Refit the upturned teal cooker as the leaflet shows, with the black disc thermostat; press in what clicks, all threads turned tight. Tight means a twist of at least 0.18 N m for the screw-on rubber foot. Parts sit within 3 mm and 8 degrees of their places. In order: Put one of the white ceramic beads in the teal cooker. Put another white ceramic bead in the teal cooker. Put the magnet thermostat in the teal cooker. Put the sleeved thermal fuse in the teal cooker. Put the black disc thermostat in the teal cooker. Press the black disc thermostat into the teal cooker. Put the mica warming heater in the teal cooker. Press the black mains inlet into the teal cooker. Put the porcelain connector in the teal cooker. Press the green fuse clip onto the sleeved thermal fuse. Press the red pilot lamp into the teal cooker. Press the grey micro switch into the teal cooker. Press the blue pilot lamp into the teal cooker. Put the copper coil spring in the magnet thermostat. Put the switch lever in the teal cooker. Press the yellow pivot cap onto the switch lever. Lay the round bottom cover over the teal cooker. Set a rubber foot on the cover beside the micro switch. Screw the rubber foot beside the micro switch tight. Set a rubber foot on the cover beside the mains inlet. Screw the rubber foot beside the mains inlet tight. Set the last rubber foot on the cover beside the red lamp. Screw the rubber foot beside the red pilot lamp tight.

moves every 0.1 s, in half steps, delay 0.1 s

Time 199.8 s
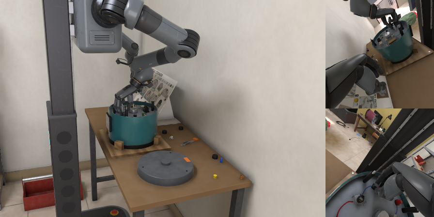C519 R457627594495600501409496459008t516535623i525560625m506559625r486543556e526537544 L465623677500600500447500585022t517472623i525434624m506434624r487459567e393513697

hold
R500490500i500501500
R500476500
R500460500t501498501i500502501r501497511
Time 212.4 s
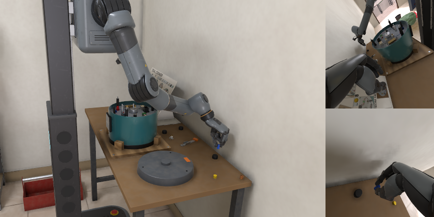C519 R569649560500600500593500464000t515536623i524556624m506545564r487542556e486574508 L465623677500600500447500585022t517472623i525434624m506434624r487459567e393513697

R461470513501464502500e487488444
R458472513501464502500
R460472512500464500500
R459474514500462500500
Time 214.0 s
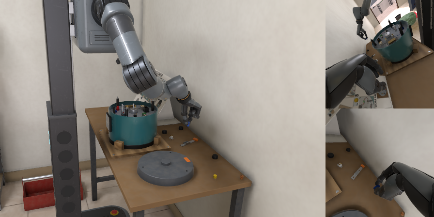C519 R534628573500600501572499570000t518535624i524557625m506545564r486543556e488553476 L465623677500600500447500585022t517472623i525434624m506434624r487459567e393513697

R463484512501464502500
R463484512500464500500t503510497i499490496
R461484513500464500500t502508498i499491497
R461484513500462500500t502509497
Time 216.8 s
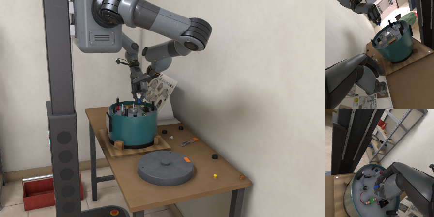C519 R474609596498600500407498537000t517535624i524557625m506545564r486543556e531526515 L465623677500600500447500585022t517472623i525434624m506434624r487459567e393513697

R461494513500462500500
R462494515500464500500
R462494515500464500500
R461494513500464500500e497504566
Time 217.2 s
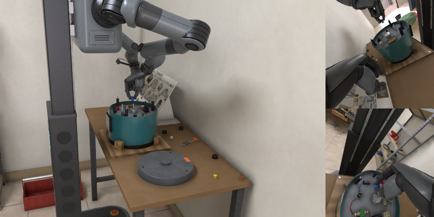C519 R465608599498600501400498509000t517535624i524557625m506545564r486543556e531527528 L465623677500600500447500585022t517472623i525434624m506434624r487459567e393513697

R463496512498464501500e495504565
R464498514498464501500e489508564
R462500515500464500500e485510565
R461506513500464500500i499491496e480512565
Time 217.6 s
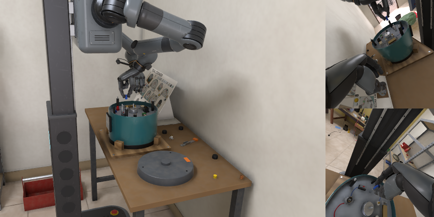C519 R458607602498600500401498484000t517535624i524557625m506545564r486543556e530528539 L465623677500600500447500585022t517472623i525434624m506434624r487459567e393513697

R461512513500462500500t502508498i499492497
R462520515500462500500
R464528514500464500500t502510497i499490497
R465538513502466499500t502512496i499488495
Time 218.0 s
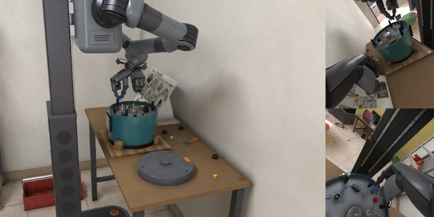C519 R448611605498600500411498454000t517535624i524557625m506545564r486543556e523533557 L465623677500600500447500585022t517472623i525434624m506434624r487459567e393513697

R469546511502470499500t503513496i499487495
R481550508500480500500t504515495i499485494
R494548502500492500500t504513496i499488495
R499530498t503511497i499489496
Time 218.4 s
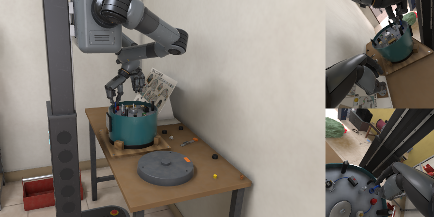C519 R443622607498600499420498440000t516535623i524556625m506545564r486543556e515539564 L465623677500600500447500585022t517472623i525434624m506434624r487459567e393513697

Rt503510497i499491496
Rt503508498i499493498
Ri499492497
R501500502
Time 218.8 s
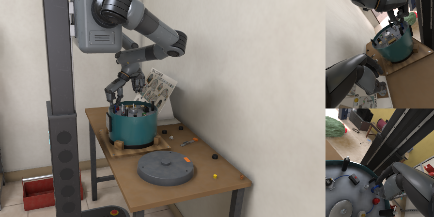C519 R443623607498600500420498440000t517535624i524557625m506545564r486543556e515540564 L465623677500600500447500585022t517472623i525434624m506434624r487459567e393513697

R502502503498500504500
R502504503496500505500
R501504502498500504500
R501506502
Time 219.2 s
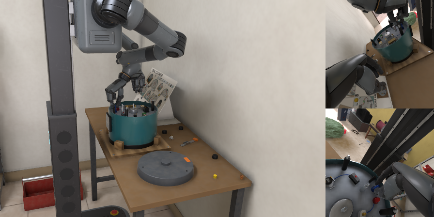C519 R444624607496600498420495441000t517535624i524556625m506545564r486543556e514540564 L465623677500600500447500585022t517472623i525434624m506434624r487459567e393513697

R500506500
R500506500
R500506500
Rt502509497
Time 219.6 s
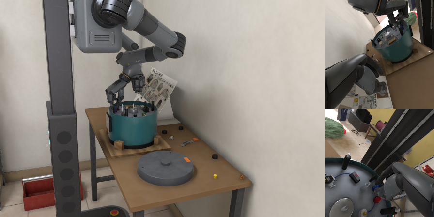C519 R444625608495600498420495441000t517535624i524556625m506545564r486543556e514541564 L465623677500600500447500585022t517472623i525434624m506434624r487459567e393513697

R500506500t503511497i499490496
Rt503512496i499488495e499496506 L500500500
Rt503513496i499485494
Rt503515495i499484493
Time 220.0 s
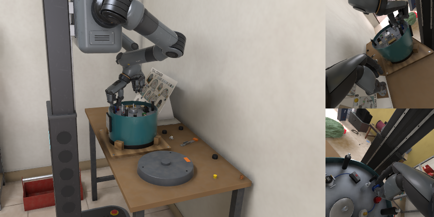C519 R444625608495600498420495440000t517536623i524557625m506545564r486543556e514541565 L465623677500600500447500585022t517472623i525434624m506434624r487459567e393513697

R500502500t503516494i498482492
R500496500
R500492500
R500492500t505516495i499483493
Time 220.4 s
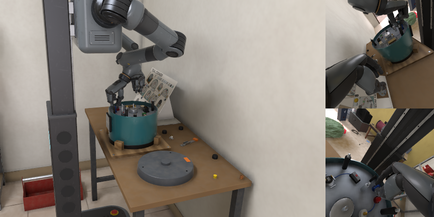C519 R444624608495600498420495440000t515537623i524556625m506545564r486543556e514540565 L465623677500600500447500585022t517472623i525434624m506434624r487459567e393513697

hold
hold
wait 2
R499500498
R499502498
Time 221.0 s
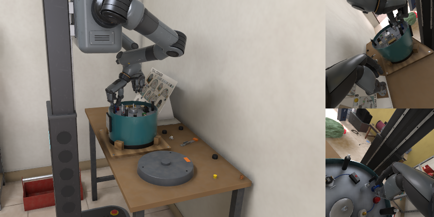C519 R444624607495600498420495440000t516536623i524556625m506545564r486543556e514540564 L465623677500600500447500585022t517472623i525434624m506434624r487459567e393513697

R499506498
R501506497
R502506496
R503504498
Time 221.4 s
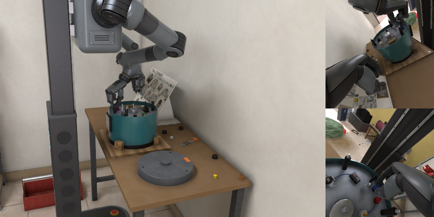C519 R444625607495600498420495440000t516536623i524556625m506545564r486543556e514541564 L465623677500600500447500585022t517472623i525434624m506434624r487459567e393513697

R504500502
R502500506
R499500506
R496500505t506514495i499484494
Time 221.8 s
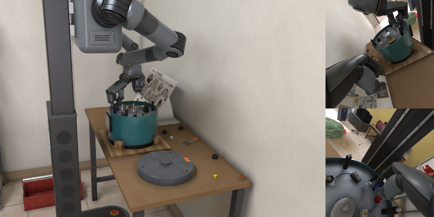C519 R444625608495600498420495440000t516537623i524556625m506545564r486543556e514541564 L465623677500600500447500585022t517472623i525434624m506434624r487459567e393513697

R495500503t506516494i499483492
R496500500
R496500498t504514495i499485494
R498500494t503510497i499491497
